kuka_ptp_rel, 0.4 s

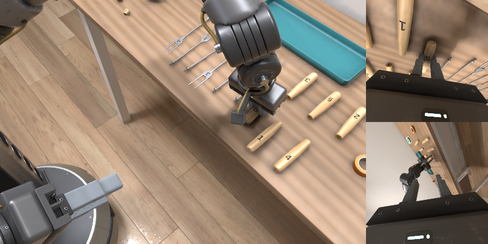R joints 93 -9 -73 76 -45 10 -167, 466 298 248, -12 87 -47, -28 -48 -83, 44. L joints -34 119 -1 97 -58 7 -146, 377 676 18, -6 25 -97, -97 -23 0, 19. Torso joints 656. Camera 673 309 664, -47 27 -84, 56 82 -5

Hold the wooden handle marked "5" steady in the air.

R: PTP_REL {A1 1.33, A2 0.60, A3 -2.52, A4 0.31, A5 2.80, A6 1.79, A7 3.43}
L: PTP_REL {A1 9.72, A2 3.44, A3 -1.80, A4 2.10, A5 -5.48, A6 5.55, A7 -0.42}
L: GRIP(0.0)
